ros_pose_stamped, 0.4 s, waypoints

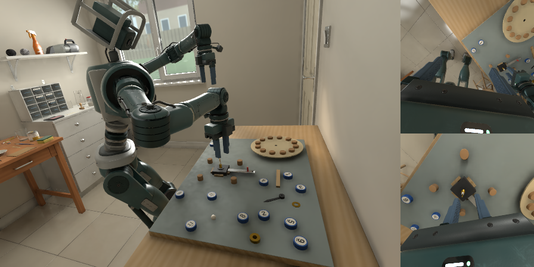R 316 -364 98, -1 0 -100, 93 37 -1, 35. L 409 -76 324, 0 0 -100, 0 -100 0, 110. Base. Camera 30 -1015 453, 29 89 -36, 93 -35 -13
right_pose: {position: {x: 0.3161, y: -0.3635, z: 0.0976}, orientation: {x: -0.563, y: -0.827, z: 0.002, w: 0.004}}
right_gripper: {position: 0.0345}
left_pose: {position: {x: 0.4095, y: -0.0761, z: 0.3244}, orientation: {x: 1.000, y: 0.001, z: 0.000, w: 0.000}}
left_gripper: {position: 0.1100}
base: {forward: 0.0000, left: 0.0000, turn_left: 0.000}

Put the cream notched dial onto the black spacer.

right_pose: {position: {x: 0.4559, y: -0.3114, z: 0.0972}, orientation: {x: -0.387, y: -0.922, z: 0.006, w: 0.000}}
left_pose: {position: {x: 0.4098, y: -0.0759, z: 0.3245}, orientation: {x: 1.000, y: 0.001, z: 0.000, w: 0.000}}
base: {forward: 0.0001, left: 0.0000, turn_left: 0.000}
